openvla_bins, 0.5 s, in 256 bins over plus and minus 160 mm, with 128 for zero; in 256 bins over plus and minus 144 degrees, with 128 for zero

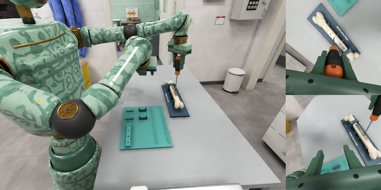R 15 -108 670, 14 21 97, 99 6 -16, 50. L 186 -153 739, 8 82 56, -61 -41 68, 33. Base. Camera 1345, -3 -84 -54

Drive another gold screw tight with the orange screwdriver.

128 128 128 128 128 128 115 123 128 130 125 81 97 0 128 128 128
